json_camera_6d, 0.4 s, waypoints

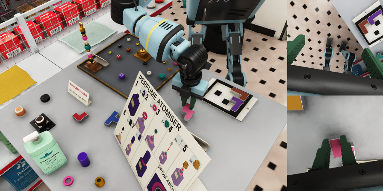R 162 32 875, 7 68 73, 84 36 -41, 20. L 496 -190 712, 7 68 73, -100 1 8, 110. Base. Camera 710, -7 -68 -73
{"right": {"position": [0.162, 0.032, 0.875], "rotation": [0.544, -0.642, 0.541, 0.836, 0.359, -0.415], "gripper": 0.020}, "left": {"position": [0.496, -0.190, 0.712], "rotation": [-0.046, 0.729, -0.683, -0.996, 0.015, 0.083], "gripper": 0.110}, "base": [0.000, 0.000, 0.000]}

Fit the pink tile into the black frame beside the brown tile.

{"right": {"position": [0.201, 0.002, 0.872], "rotation": [0.173, -0.731, 0.660, 0.982, 0.078, -0.171], "gripper": 0.000}, "left": {"position": [0.495, -0.189, 0.712], "rotation": [-0.053, 0.734, -0.677, -0.996, 0.011, 0.090], "gripper": 0.110}, "base": [0.000, -0.001, 0.001]}
